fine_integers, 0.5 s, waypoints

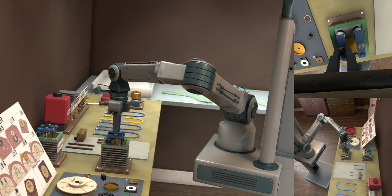R 487 206 981, 0 0 -100, 15 -99 0, 13. Base. Camera -163 1778 1533, 31 -92 -24, -94 -34 8
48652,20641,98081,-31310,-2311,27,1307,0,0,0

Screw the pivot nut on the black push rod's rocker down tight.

48656,20664,98167,-31047,4654,12,2607,11,2,-2
